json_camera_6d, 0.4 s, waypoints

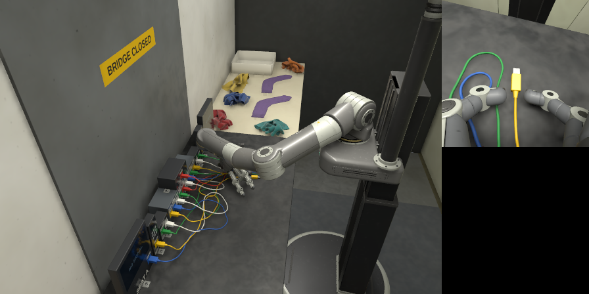R 140 137 1589, 74 62 27, -11 50 -86, 24, tips 0 -25 157, 30 125 156, 0 23 160, -30 126 156. Camera 1047, -3 -82 -58
{"arm": {"position": [0.140, 0.137, 1.589], "rotation": [0.663, -0.606, -0.439, -0.110, 0.501, -0.858], "gripper": 0.024, "thumb": [0.000, -0.025, 0.157], "index": [0.030, 0.125, 0.156], "middle": [0.000, 0.023, 0.160], "ring": [-0.030, 0.126, 0.156]}}

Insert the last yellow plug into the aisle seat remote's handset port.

{"arm": {"position": [0.143, 0.141, 1.588], "rotation": [0.660, -0.607, -0.443, -0.109, 0.507, -0.855], "gripper": 0.025, "thumb": [0.000, -0.025, 0.158], "index": [0.030, 0.125, 0.156], "middle": [0.000, 0.023, 0.160], "ring": [-0.030, 0.125, 0.157]}}
